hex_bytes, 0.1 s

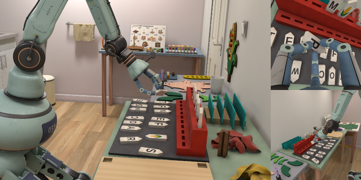R 99 344 1239, 71 69 -17, -29 7 -95, 23, tips 0 -16 144, 19 8 146, -20 8 146. Base. Camera 1204, 1 27 96, 100 -2 0

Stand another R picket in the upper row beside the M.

8B37E38557E38825D9F13800800800800800800800800800800800800
